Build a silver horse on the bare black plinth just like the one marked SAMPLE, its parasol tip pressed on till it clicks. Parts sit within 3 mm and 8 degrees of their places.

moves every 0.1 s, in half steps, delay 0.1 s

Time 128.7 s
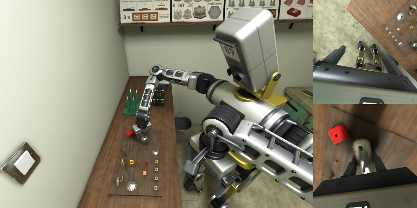C537 R468697413490599514585501553044e497606462 L529615304500600500453500588110e585575260

R512468548500470500500
R514474558500466500500
R513478560502464501500
R513482560502462501500
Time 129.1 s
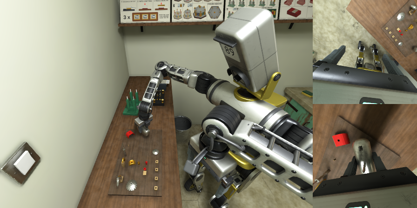C537 R470690423487599511572501570044e507604475 L529615304500600500453500588110e585575260

R513482560500462500500
R516484559500464500500
R516486559500464500500
R514486558500462500500
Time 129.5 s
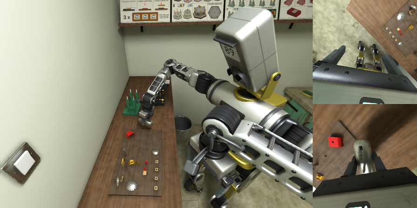C537 R474686436484598508549501587044e522606486 L529615304500600500453500588110e585575260

R513488560502462501500
R513488560502462501500
R516488559500462500500
R516490559500464500500
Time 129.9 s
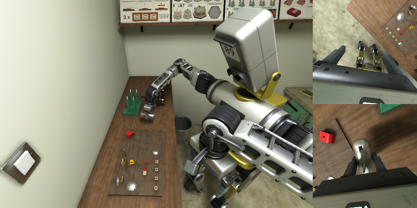C537 R477683449483598503522501598044e538608493 L529615304500600500453500588110e585575260

R515490561502464501500
R513490560502462501500
R514490558501462498500e553508506
R516490559501462498500e547508503
